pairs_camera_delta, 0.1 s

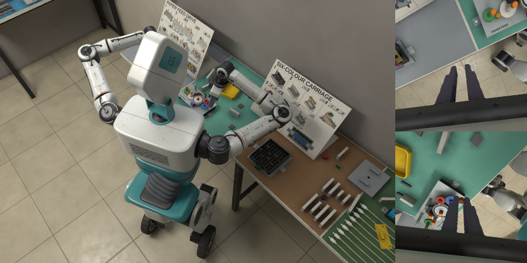R 69 -140 1579, -19 48 85, -36 77 -52, 11. L -205 -310 1702, 5 57 82, 39 75 -54, 19. Base. Camera 2150, -6 -57 -82

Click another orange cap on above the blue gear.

R: position x=-27 y=-19 z=+29 rotation rx=+1.1 ry=-1.2 rz=-0.6 grip=-11 | L: position x=+0 y=+0 z=+0 rotation rx=-0.1 ry=+0.0 rz=-0.1 | base forward=+0 left=+0 turn_left=+0.0
